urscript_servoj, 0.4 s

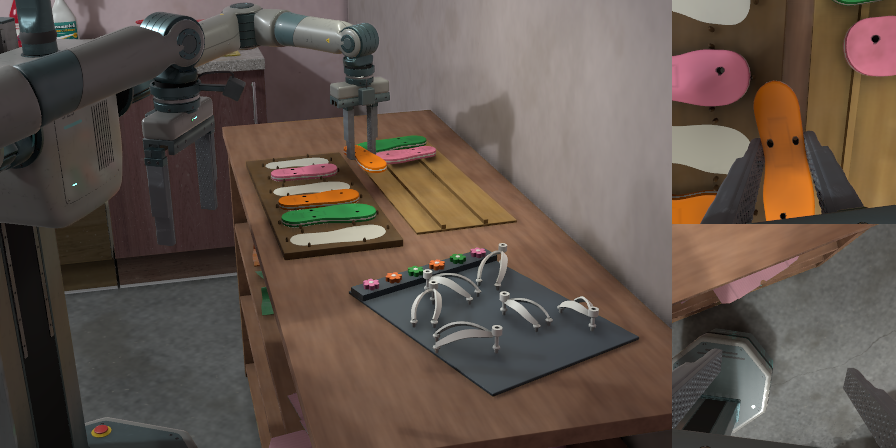R joints 120 56 -96 120 -66 98 -116, 474 -291 250, 0 0 -100, 0 -100 0, 128. L joints 114 82 -113 106 -87 89 -23, 483 554 81, 0 1 -100, 74 67 0, 42. Torso joints 623. Base. Camera 1076 -1412 753, -29 88 -38, 95 31 -3
servoj([2.1013, 0.9824, -1.6798, 2.0923, -1.1490, 1.7119, -2.0173]) # right
rq_move(0) # right
servoj([1.9855, 1.4252, -1.9755, 1.8575, -1.5195, 1.5597, -0.4097]) # left
rq_move(171) # left
set_torso([0.623])
set_base([0.000, 0.000, 0.0000])

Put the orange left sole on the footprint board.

servoj([1.9746, 1.4911, -1.9345, 2.0619, -1.5292, 1.5927, 0.3284]) # left
rq_move(178) # left
set_base([0.000, 0.000, 0.0002])
